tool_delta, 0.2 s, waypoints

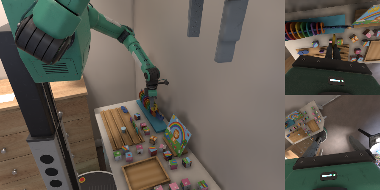R 96 89 308, 0 100 0, 11 0 -99, 110. L 45 708 1055, -1 100 0, 8 0 -100, 5. Base. Camera 889, -1 52 86, 100 2 0

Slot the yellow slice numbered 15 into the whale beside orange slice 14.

R500500500500500500500 L523473510500500471495 B500500500
